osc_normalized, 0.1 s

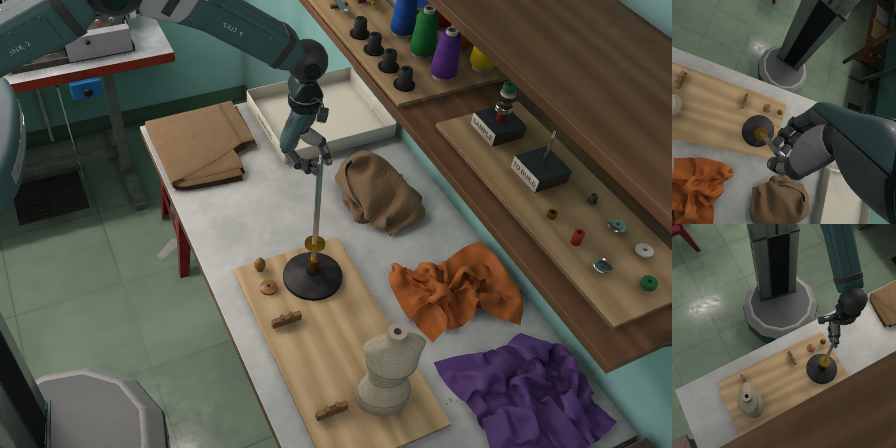R 698 2 378, 58 -15 -80, -78 19 -60, 15, tips 16 29 124, 24 61 125, 6 56 126. Camera 410 -994 1317, 22 65 -73, 97 -25 7

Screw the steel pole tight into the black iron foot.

[0.000, 0.000, 0.000, -0.002, -0.005, -0.312, 1.00, 0.003, 0.010, -0.004, 0.000, -0.007, -0.004, 0.000, -0.007, -0.004]
